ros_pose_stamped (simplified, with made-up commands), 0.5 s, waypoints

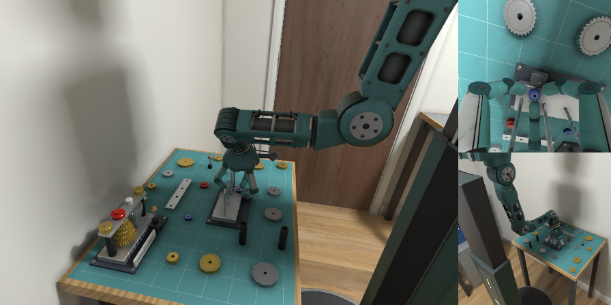R 366 -95 18, 0 0 -100, 27 96 0, 29, tips 0 -23 136, 20 11 136, -20 11 136. Base. Camera 287 497 461, 16 -87 -47, -98 -20 3
pose: {position: {x: 0.3658, y: -0.0948, z: 0.0176}, orientation: {x: 0.135, y: 0.991, z: 0.001, w: 0.001}}
gripper: {position: 0.0291}
thumb: {thumb_x: 0.0000, thumb_y: -0.0231, thumb_z: 0.1361}
index: {index_x: 0.0197, index_y: 0.0114, index_z: 0.1361}
middle: {middle_x: -0.0197, middle_y: 0.0114, middle_z: 0.1362}
base: {forward: 0.0000, left: 0.0000, turn_left: 0.000}

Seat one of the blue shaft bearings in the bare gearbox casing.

pose: {position: {x: 0.3659, y: -0.0950, z: 0.0171}, orientation: {x: 0.135, y: 0.991, z: 0.001, w: 0.000}}
gripper: {position: 0.0147}
thumb: {thumb_x: 0.0000, thumb_y: -0.0171, thumb_z: 0.1360}
index: {index_x: 0.0125, index_y: 0.0075, index_z: 0.1360}
middle: {middle_x: -0.0125, middle_y: 0.0075, middle_z: 0.1360}
base: {forward: 0.0001, left: 0.0000, turn_left: 0.000}
